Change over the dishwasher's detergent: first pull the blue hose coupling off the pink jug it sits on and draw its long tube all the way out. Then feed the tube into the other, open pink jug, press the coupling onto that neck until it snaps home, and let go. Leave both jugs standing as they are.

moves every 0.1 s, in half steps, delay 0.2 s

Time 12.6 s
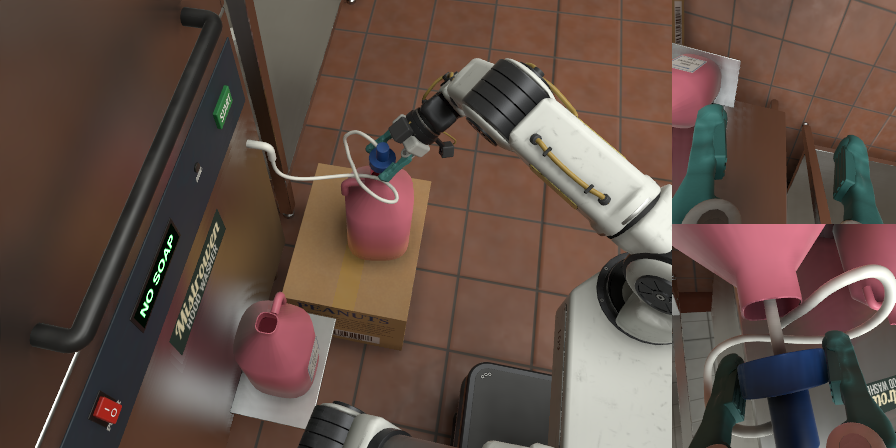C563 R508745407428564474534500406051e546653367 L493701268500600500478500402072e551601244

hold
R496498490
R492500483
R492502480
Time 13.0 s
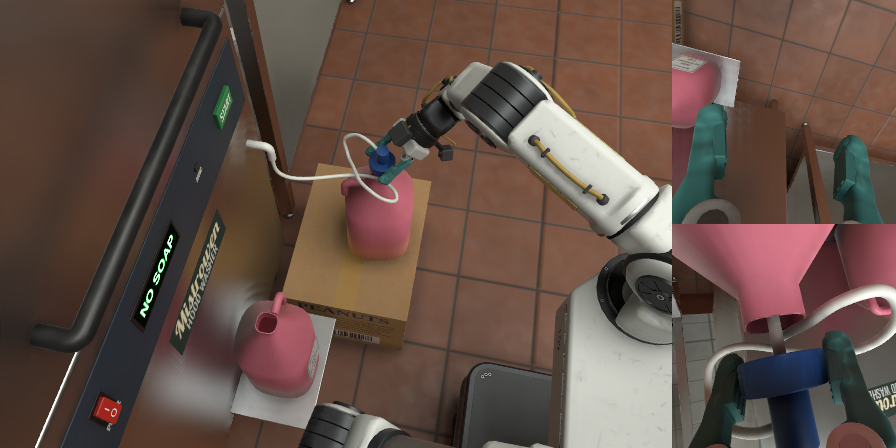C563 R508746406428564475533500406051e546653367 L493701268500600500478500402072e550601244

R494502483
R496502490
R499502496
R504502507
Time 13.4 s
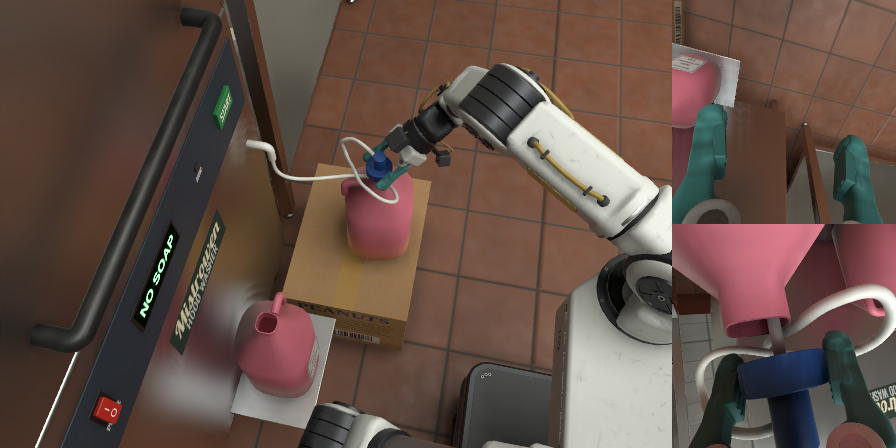C563 R506746404428564475533501406051e545652366 L493701268500600500478500402072e550601244

R511500517
R511500517
hold
hold
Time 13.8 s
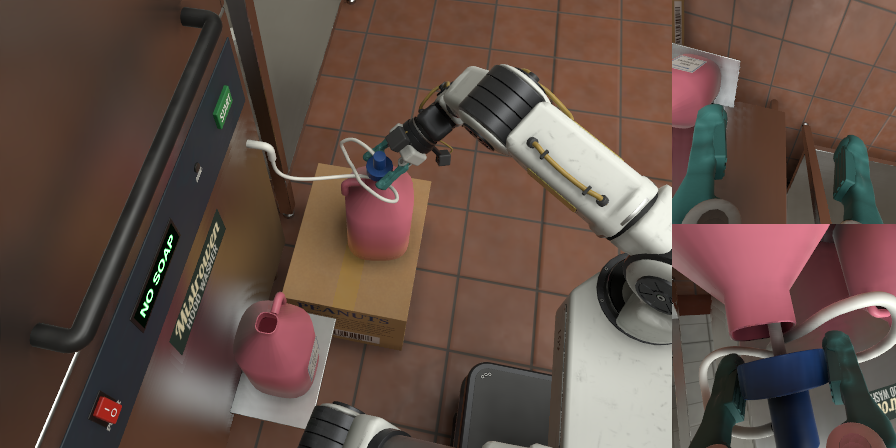C563 R507747406428564474534500406051e546654367 L493701268500600500478500402072e550601244

hold
hold
hold
R503498500
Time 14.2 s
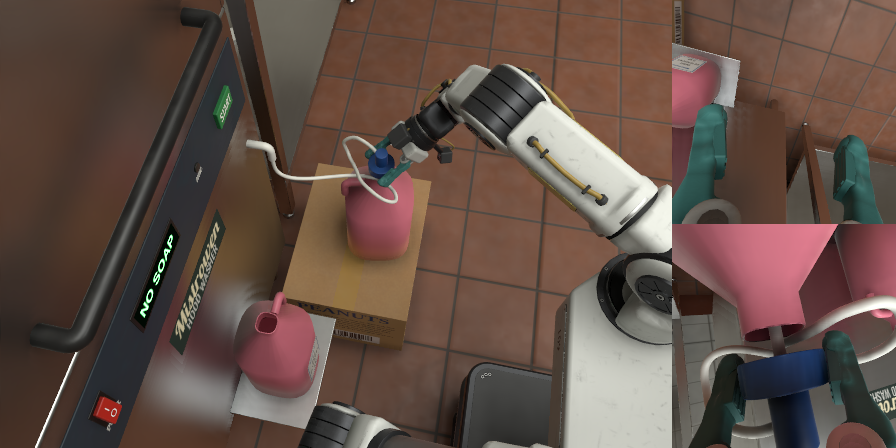C563 R507747406428564474533500406051e546654367 L493701268500600500478500402072e550601244

hold
hold
hold
R506498503500484500500
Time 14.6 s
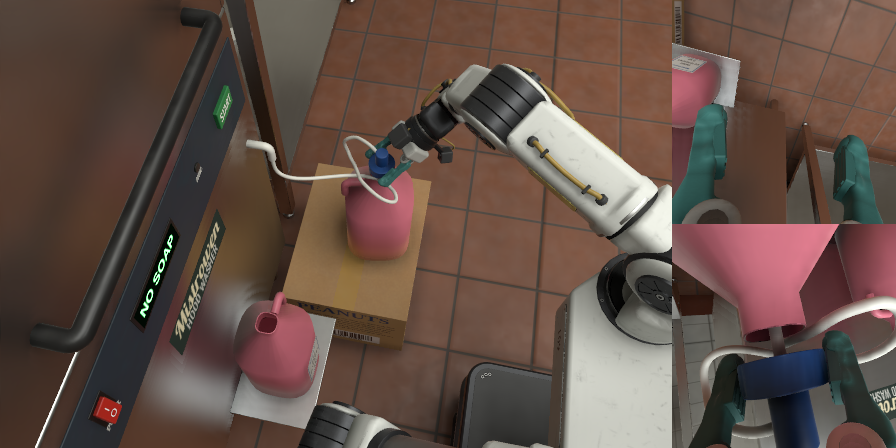C563 R508747407428564474533500406051e546654368 L493701268500600500478500402072e550601244

R511500506499468501500
R514502506499460501500
R514504503499462501500
R510508502499476501500
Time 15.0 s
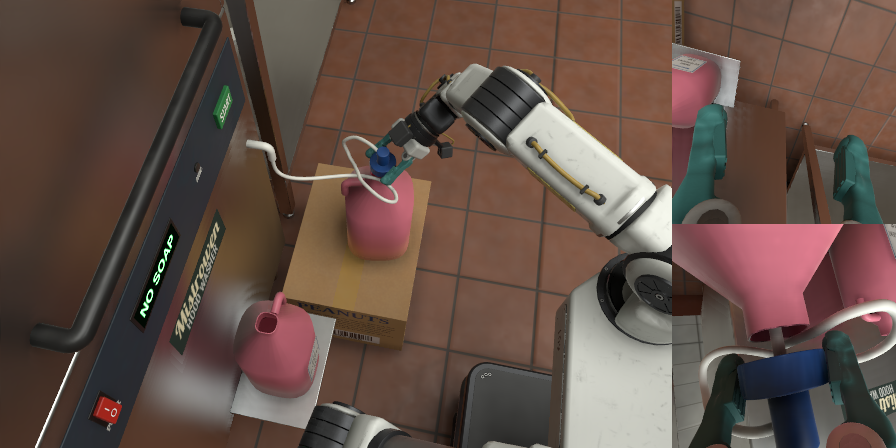C563 R509747408432564464546500411051e548660370 L493701268500600500478500402072e551601244

R504510499499490501500
R501510499
R500508497
R496504493
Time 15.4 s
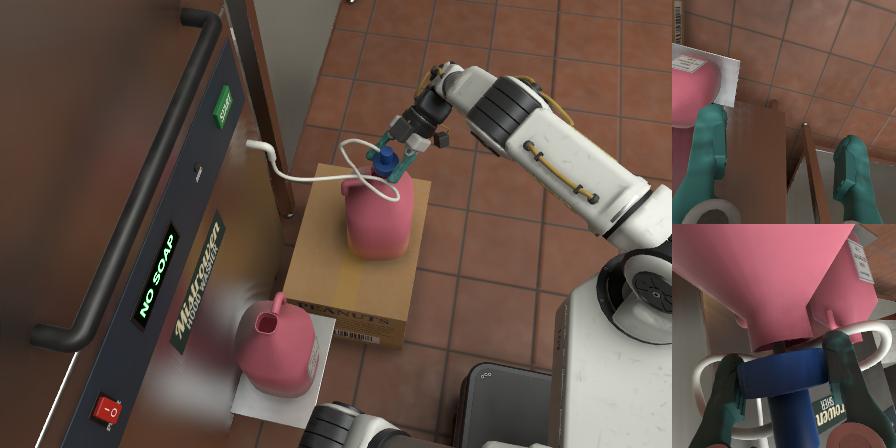C563 R510750408437563454559499419051e550666372 L493701268500600500478500402072e551601244

R492500489
R489498489
R492496491
R496496496
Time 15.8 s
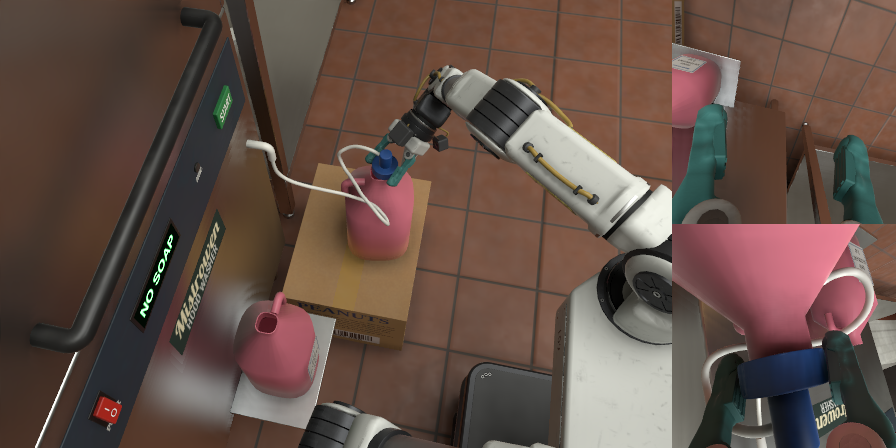C563 R509750407437563454559499419051e549665371 L493701268500600500478500402072e550601244

hold
hold
R501498499
hold
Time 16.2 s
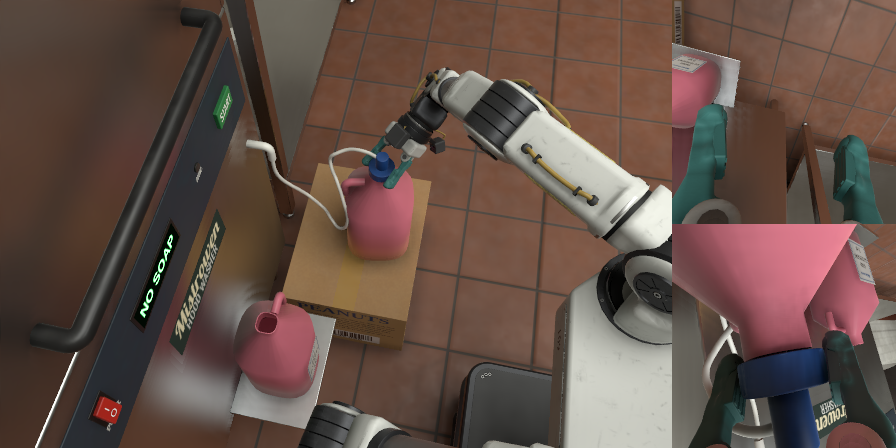C563 R508750406437563454559499419051e549665371 L493701268500600500478500402072e551601244

hold
hold
hold
hold
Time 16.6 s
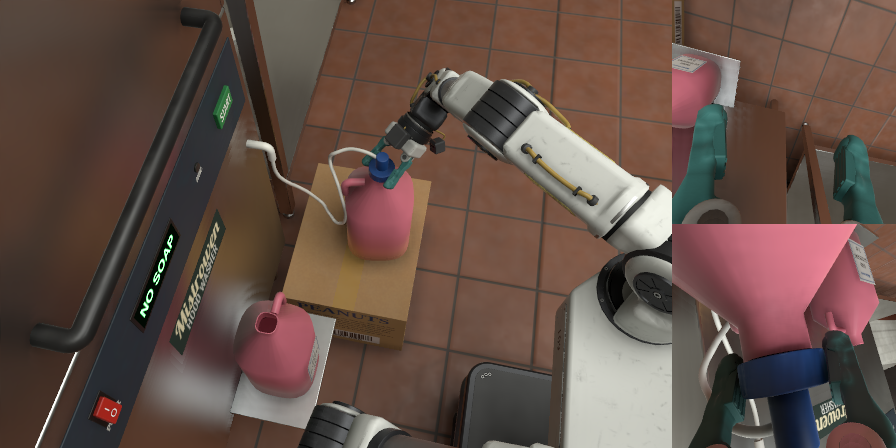C563 R508750406437563454559499419051e549665371 L493701268500600500478500402072e551601244

hold
R500500500
R500504500
R500514500
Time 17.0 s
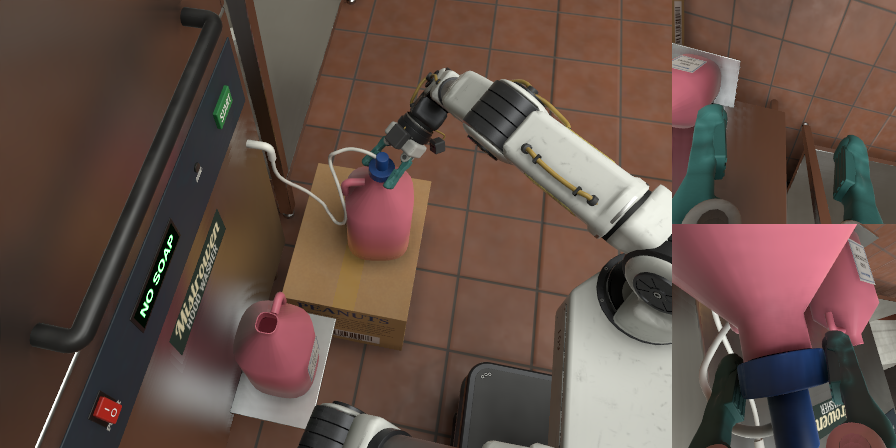C563 R508750406437563454559499419051e549665371 L493701268500600500478500402072e551601244

R500524500
R501528499
R501524499
R504520499
